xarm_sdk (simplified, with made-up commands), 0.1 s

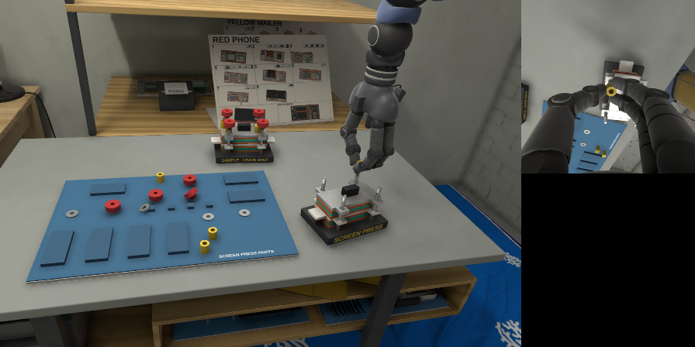R 601 -333 132, 1 0 -100, -99 13 -1, 4, tips 0 -13 176, 15 14 178, -15 13 178. Base. Camera 170 296 522, 66 -54 -52, -60 -80 7
arm.set_servo_cartesian([600.5, -333.4, 131.5, -179.6, -0.1, -97.5])
arm.set_gripper_position(20)
arm.move_thumb(0.0, -12.5, 176.1)
arm.move_index(15.2, 13.9, 177.9)
arm.move_middle(-15.2, 13.2, 177.6)
base.move(0.0, 0.0, 0.0)

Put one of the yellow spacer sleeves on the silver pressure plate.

arm.set_servo_cartesian([600.7, -333.4, 126.0, -179.6, -0.1, -97.5])
arm.set_gripper_position(0)
arm.move_thumb(0.0, -5.1, 172.9)
arm.move_index(15.2, 6.8, 175.3)
arm.move_middle(-15.2, 6.7, 175.8)
